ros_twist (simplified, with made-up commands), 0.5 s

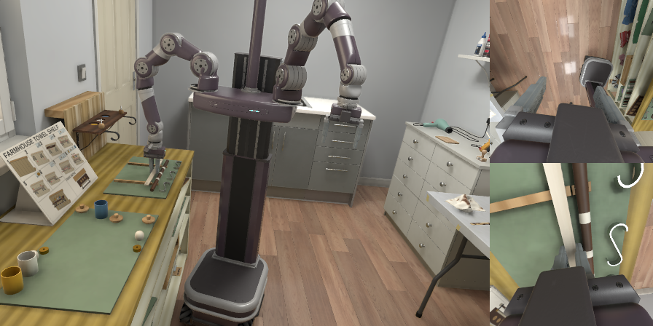R 79 -411 30, 1 0 -100, -26 96 0, 18. L 338 415 404, 0 0 -100, 0 -100 0, 94. Base. Camera 1524 352 739, -91 -20 -37, -25 96 10

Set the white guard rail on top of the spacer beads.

right_twist: {linear: {x: -0.003, y: -0.009, z: 0.059}, angular: {x: 0.00, y: 0.00, z: 0.00}}
right_gripper: {position: 0.000}
left_twist: {linear: {x: 0.000, y: 0.000, z: 0.000}, angular: {x: 0.00, y: 0.00, z: 0.00}}
left_gripper: {position: 0.094}
cmd_vel: {linear: {x: 0.000, y: 0.000}, angular: {z: 0.000}}
